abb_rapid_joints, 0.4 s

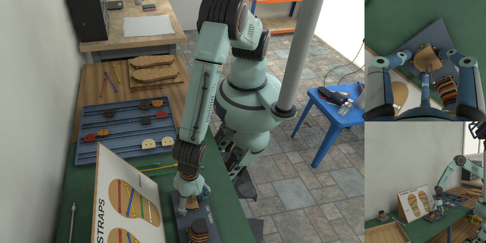R joints -48 48 99 -6 30 -61, 333 393 33, -1 1 -100, -40 91 2, 65, tips 0 -40 146, 35 20 147, -35 21 146. Torso joints 311. Base. Camera 460 800 797, -18 -70 -69, -97 24 0
MoveAbsJ [-47.9,47.9,98.6,-5.7,30.0,-61.1], vmax, fine, tool0;
g_MoveTo 64.8;
Set_thumb [0.0,-40.5,146.1];
Set_index [35.1,19.9,146.7];
Set_middle [-34.7,20.6,146.3];
Set_torso [311.1];
Set_base [0.0,0.0,0.0];

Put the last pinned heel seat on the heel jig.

g_MoveTo 47.1;
Set_thumb [0.0,-33.7,145.1];
Set_index [23.8,13.5,143.6];
Set_middle [-23.1,13.7,144.2];
Set_base [-0.1,0.0,0.0];
